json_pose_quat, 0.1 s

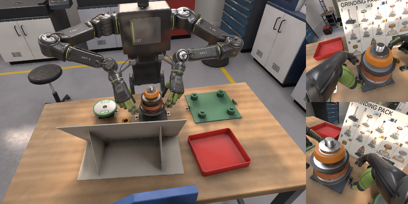R 452 -104 87, 0 36 -93, 100 4 2, 62, tips 15 8 124, 24 85 125, 6 85 126, -10 40 66, -21 39 60. L 442 49 94, 4 -47 -88, -100 -10 1, 62, tips 15 -8 125, 24 -85 125, 6 -85 125, -10 -40 66, -21 -39 60. Base. Camera 1166 -71 723, -75 6 -66, 12 99 -4
{"right": {"position": [0.452, -0.104, 0.087], "rotation": [0.127, -0.679, -0.711, -0.135], "gripper": 0.062, "thumb": [0.015, 0.008, 0.124], "index": [0.024, 0.085, 0.125], "middle": [0.006, 0.085, 0.126], "ring": [-0.010, 0.040, 0.066], "little": [-0.021, 0.039, 0.060]}, "left": {"position": [0.442, 0.049, 0.094], "rotation": [0.166, 0.719, -0.651, 0.177], "gripper": 0.062, "thumb": [0.015, -0.008, 0.125], "index": [0.024, -0.085, 0.125], "middle": [0.006, -0.085, 0.125], "ring": [-0.010, -0.040, 0.066], "little": [-0.021, -0.039, 0.060]}, "base": [0.000, 0.000, 0.000]}

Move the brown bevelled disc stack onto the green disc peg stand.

{"right": {"position": [0.447, -0.093, 0.091], "rotation": [0.152, -0.710, -0.668, -0.163], "thumb": [0.015, 0.008, 0.125], "middle": [0.006, 0.086, 0.126], "little": [-0.021, 0.039, 0.059]}, "left": {"position": [0.442, 0.050, 0.095], "rotation": [0.166, 0.719, -0.651, 0.178], "thumb": [0.015, -0.008, 0.124], "index": [0.024, -0.084, 0.125], "ring": [-0.010, -0.040, 0.067]}}
